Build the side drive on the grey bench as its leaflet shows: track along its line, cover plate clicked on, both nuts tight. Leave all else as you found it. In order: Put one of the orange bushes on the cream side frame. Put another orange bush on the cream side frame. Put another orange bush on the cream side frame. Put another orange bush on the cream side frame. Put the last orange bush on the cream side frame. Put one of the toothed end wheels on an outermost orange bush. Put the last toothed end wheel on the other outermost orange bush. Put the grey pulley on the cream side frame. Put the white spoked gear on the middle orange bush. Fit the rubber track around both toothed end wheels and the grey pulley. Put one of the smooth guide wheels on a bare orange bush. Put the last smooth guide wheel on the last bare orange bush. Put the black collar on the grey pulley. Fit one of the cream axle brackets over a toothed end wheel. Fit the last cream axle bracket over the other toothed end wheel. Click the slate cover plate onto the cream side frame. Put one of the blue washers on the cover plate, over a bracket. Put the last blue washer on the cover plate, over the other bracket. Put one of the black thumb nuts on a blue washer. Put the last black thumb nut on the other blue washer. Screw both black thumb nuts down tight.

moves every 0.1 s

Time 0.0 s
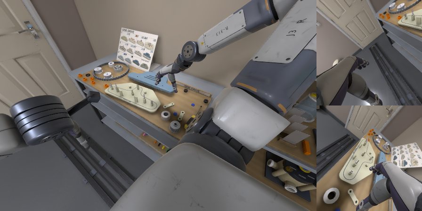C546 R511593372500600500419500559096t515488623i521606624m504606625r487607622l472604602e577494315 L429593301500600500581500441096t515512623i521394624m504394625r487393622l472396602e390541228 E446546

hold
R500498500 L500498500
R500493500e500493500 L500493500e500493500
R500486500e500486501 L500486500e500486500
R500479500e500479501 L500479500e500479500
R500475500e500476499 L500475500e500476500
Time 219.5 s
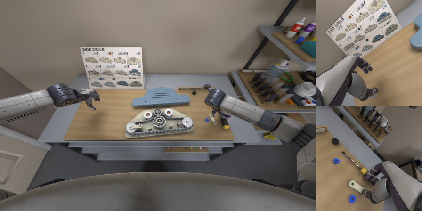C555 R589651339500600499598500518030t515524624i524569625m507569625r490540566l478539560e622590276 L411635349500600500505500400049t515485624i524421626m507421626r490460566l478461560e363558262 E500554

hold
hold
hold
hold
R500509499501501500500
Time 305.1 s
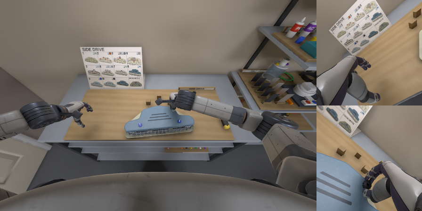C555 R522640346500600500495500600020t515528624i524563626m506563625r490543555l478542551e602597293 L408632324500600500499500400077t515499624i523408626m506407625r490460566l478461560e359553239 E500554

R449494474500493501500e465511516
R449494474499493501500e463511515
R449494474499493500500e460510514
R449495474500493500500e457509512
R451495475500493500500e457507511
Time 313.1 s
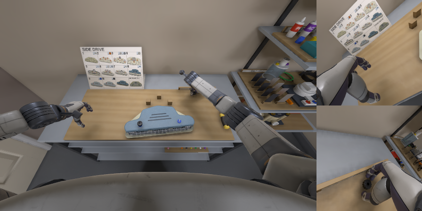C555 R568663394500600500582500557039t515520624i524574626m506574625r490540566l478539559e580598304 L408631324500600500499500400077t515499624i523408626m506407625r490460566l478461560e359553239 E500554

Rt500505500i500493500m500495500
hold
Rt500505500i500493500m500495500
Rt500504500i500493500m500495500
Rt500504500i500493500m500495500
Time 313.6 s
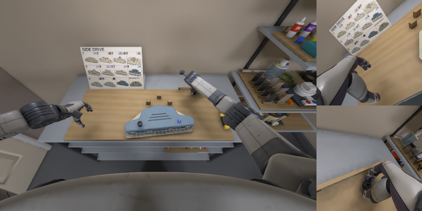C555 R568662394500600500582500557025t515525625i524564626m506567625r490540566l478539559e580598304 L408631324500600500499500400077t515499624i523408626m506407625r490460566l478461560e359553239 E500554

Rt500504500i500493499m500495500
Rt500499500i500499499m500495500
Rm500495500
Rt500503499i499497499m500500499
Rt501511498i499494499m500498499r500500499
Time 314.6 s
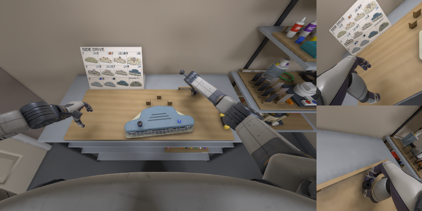C555 R568662394500600500582500557021t514526625i524562626m507563625r490540561l479539555e580598304 L408631324500600500499500400077t515499624i523408626m506407625r490460566l478461560e359553239 E500554

Rt502515496m499494497r500500497
Ri498490497r500500497l500500498
Rl500500498
Rt503516496m500494498r500501498l500500498
R500498500r500501498l500501498e502496502
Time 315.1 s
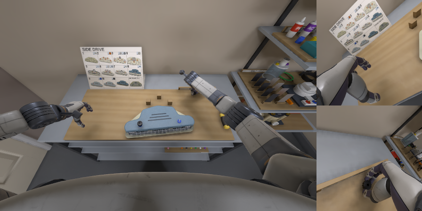C555 R568662394500600500582500557021t514527625i524562626m506562625r490541558l479540552e580598304 L408631324500600500499500400077t515499624i523408626m506407625r490460566l478461560e359553239 E500554

R500489499
R498480496500498500500t502517495i498489496r499501499
R492476487500491500500l500501500
R487479477500485500500m500493497r499502499
R484484470500481500500t502519495i499488496
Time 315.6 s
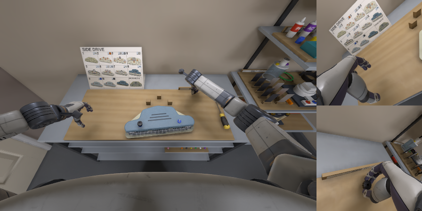C555 R565653388500600501573499568020t515527625i524562626m506562625r490542556l478541551e589597301 L408632324500600500499500400077t515499624i523408626m506407625r490460566l478461560e359553239 E500554

R483488468499480500500
R481490468499479500500
R481490469500479500500e527497483
R482490469500479501500e526495484
R483491468499480501500e524494485
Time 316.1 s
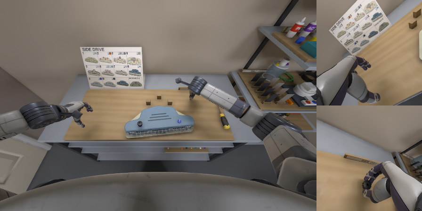C555 R556648372500600501545499589020t514527625i525562626m506562625r490543556l478541551e603597291 L408632324500600500499500400077t515499624i523408626m506407625r490460566l478461560e359553239 E500554

R482491468499480500500
R482490468499479500500
R482490469500479500500
R482490468500479501500
R482491469499480501500
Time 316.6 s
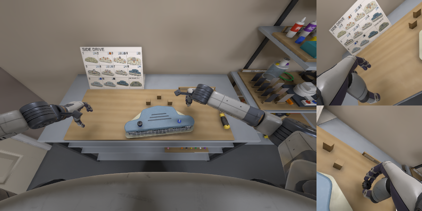C555 R547643356500600501510499599020t514527625i525562626m506562625r490543556l478541551e613594284 L408631324500600500499500400077t515499624i523408626m506407625r490460566l478461560e359553239 E500554

R482490469499480500500
R482490469500480500500
R482490468500479500500
R482490468499479501500e512489494
R483490469499480501500e510489495
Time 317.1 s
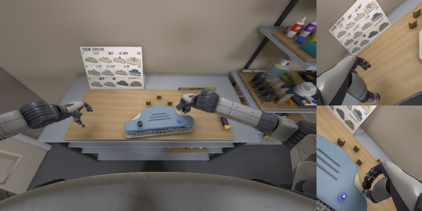C555 R537638340500600500475500597020t514527625i525562626m506562625r490543556l478541551e619591280 L408631324500600500499500400077t515499624i523408626m506407625r490460566l478461560e359553239 E500554

R484491471500481500500e508491496
R484492473500482500500t504518495i497488496
R488494480500486500500
R492495486499491500500
R496498493
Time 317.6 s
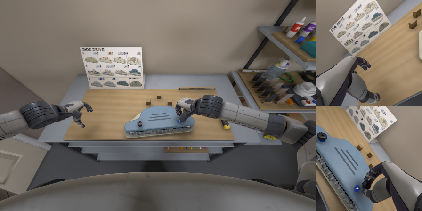C555 R531635330500600500453500588020t515527625i525562626m506562625r490543556l478541551e621588278 L408631324500600500499500400077t515499624i523408626m506407625r490460566l478461560e359553239 E500554

hold
R500500500500500501500
hold
hold
hold
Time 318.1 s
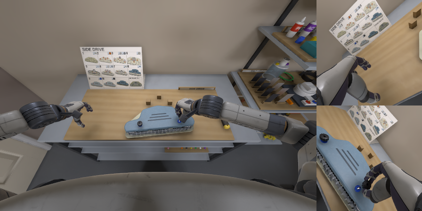C555 R531634329499600500452500588020t515527625i525562626m506562625r490543556l478541551e622587278 L408631324500600500499500400077t515499624i523408626m506407625r490460566l478461560e359553239 E500554

hold
hold
R499508497500499499500
R499515495t502519495m500494498
R499516495
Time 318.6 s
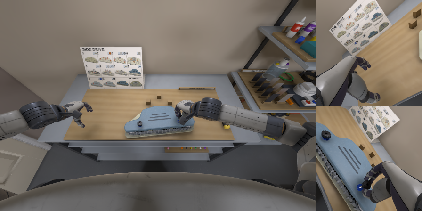C555 R531638328500600500452500588020t515527625i525562626m506562625r490543556l478541551e621589278 L408631324500600500499500400077t515499624i523408626m506407625r490460566l478461560e359553239 E500554

R499513497
R499511499
R500510500
hold
hold
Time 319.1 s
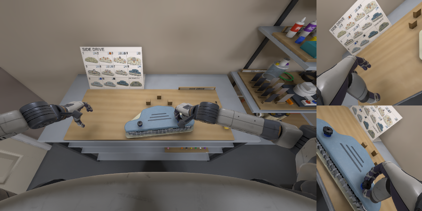C555 R531642328500600500451500587020t515527625i525562626m506562625r490543556l478541551e621591276 L408631324500600500499500400077t515499624i523408626m506407625r490460566l478461560e359553239 E500554

hold
hold
hold
hold
Rt502518495i497487495
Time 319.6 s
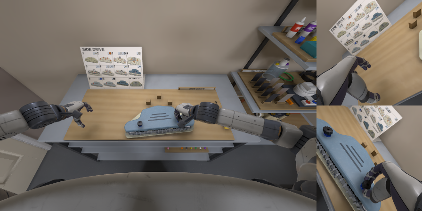C555 R531642328500600500451500587020t515527625i525562626m506562625r490543556l478541551e621591276 L408631324500600500499500400077t515499624i523408626m506407625r490460566l478461560e359553239 E500554

hold
hold
hold
hold
hold
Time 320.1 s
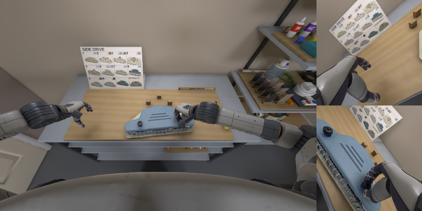C555 R531642328500600500451500587020t515527625i524562626m506562625r490543556l478541551e621591276 L408631324500600500499500400077t515499624i523408626m506407625r490460566l478461560e359553239 E500554

hold
hold
hold
hold
hold
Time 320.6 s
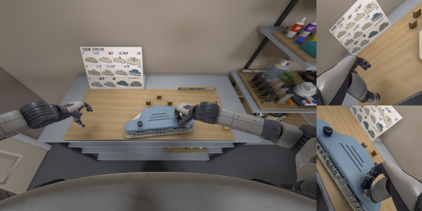C555 R531642328500600500451500587020t515527625i524562626m506562625r490543556l478541551e621591276 L408631324500600500499500400077t515499624i523408626m506407625r490460566l478461560e359553239 E500554

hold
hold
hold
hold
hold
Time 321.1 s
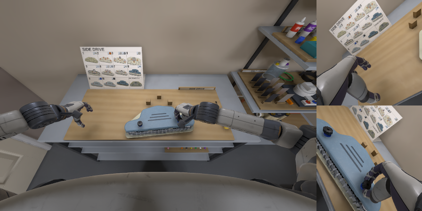C555 R531642328500600500451500587020t515527625i524562626m506562625r490543556l478541551e621591276 L408631324500600500499500400077t515499624i523408626m506407625r490460566l478461560e359553239 E500554

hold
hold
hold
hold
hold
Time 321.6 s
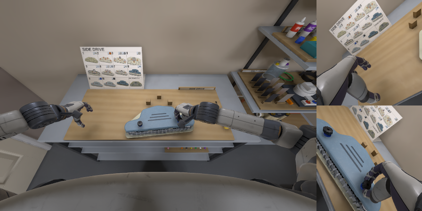C555 R531642328500600500451500587020t515527625i524562626m506562625r490543556l478541551e621591276 L408631324500600500499500400077t515499624i523408626m506407625r490460566l478461560e359553239 E500554

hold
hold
Rt502516496i497488496m500495499 L509500500t500497500i500501500m500502500
R501501500t501507498i499494498m500498499 L519500500t500487500i500510500m500512500
R501502499t500499500i500501500m500501500 L533500500
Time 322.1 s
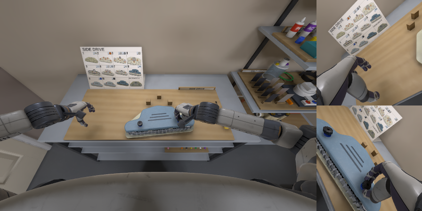C555 R531642328500600500452500587021t515526625i524562626m506562625r490543556l478541551e621591276 L413631324500600500499500400063t515492624i523413626m506414626r490460566l478461560e359554241 E500554

R500502498500498500500t500497500i500503500m500503500 L542500500t500488500i500510500m500512500
R500502498499485500500t500496500i500504500m500504500 L549500500t500496500i500510500m500505500
R500502499499472500500t500493500i500509500m500508500r500498502l500499502 L553500499500499500500t500497500i500504500m500505500
R500501500500464500500t500497500i499508500m500509500r501497504l500499503 L554500499t500498500i500505500m500504500
R500500500500462500500t501500500i499505500m500505500r500498506l501497504 L553500499t500497500e520515555
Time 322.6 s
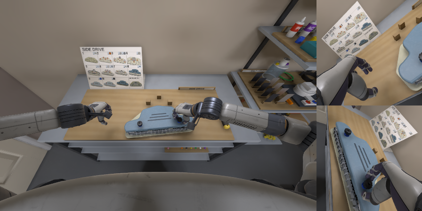C555 R531643327501600500422501563037t515520625i524572626m506572625r490540559l478540553e623586277 L438631324500600500500500400045t515484624i523424626m506424626r490460566l478461560e363560261 E500554

R500499500500462500500t500502500i499500500m500501500l501499505 L553500499i500503500
R500499501500462501500 L553500499t501485498i500509498m500508498r500500498l501499498
R500499501500462501500m500499500r500500502l500500503 L553501498t501495499i500503499m500503499r499500500l501500500
R500499500499462501500r500500502 L553501497t500501500i500498500m500499500r500500501e540519551
R500499499499461501500r500500502l500500502 L550501497501500500500e543517546
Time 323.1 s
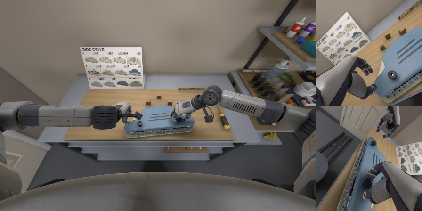C555 R531643327501600500400501503034t515522625i523571626m506572625r490540564l478539559e622579284 L464632323500600500500500400035t515478624i523427625m506427625r490460566l479461559e379570288 E500554

R500500500500462501500r500500502 L544502497e540515538
R499500500500462500500 L532506497
R499500500500461500500r500500501 L520508498
R499499500500461500500 L509505499
R499500500500462500500e474499524
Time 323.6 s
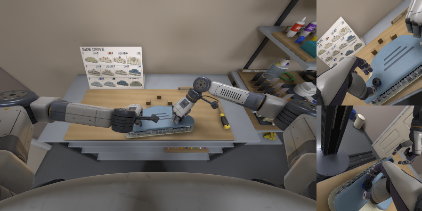C555 R531643327500600500419500441034t515522625i523571626m506572625r490540566l478539560e612581294 L476634322500600501500501400039t515480624i523426625m506426625r490460566l479461560e393576300 E500554

R499500500500462500500 L500500500
R500500500500462500500
R500500500500462500500
R500500500500462499500
R500500500500462499500e473495518
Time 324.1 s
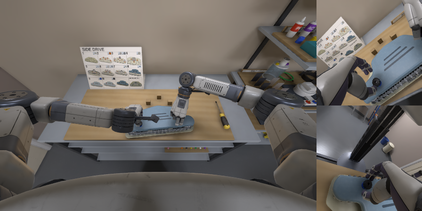C555 R531643327500600500472500404034t515522625i523571626m506572625r490540566l478539560e598581305 L476634322500600501500501400039t515480624i523426625m506426625r490460566l479461560e393576300 E500554

R500500500500465500500
R500500500500476500500
hold
hold
hold
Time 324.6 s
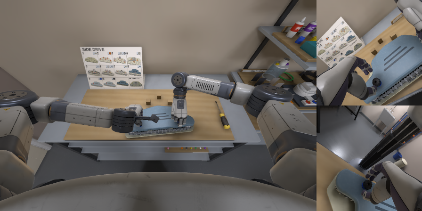C555 R531643327500600500500500400034t515522625i523571626m506572625r490540566l478539560e592579309 L476634322500600501500501400039t515480624i523426625m506426625r490460566l479461560e393576300 E500554

hold
hold
L500501500
L500506500
L500511499499500500500
